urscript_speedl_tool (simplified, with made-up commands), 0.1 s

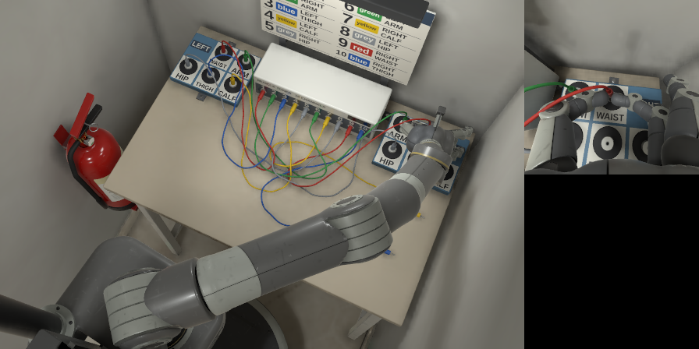R 409 1407 668, 26 72 65, 93 0 -37, 3, tips 0 -17 161, 30 95 176, 0 9 159, -30 95 177. Base. Camera 1470, -3 93 36, 100 3 0

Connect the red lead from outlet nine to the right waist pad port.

speedl(in_tool([-0.005, 0.005, 0.011, -0.11, 0.02, -0.13]), a=5)
rq_move(255)
set_thumb([0.000, 0.000, 0.000])
set_index([0.000, 0.000, 0.000])
set_middle([0.000, 0.000, 0.000])
set_ring([0.000, 0.000, 0.000])
set_base([0.000, 0.000, 0.00])
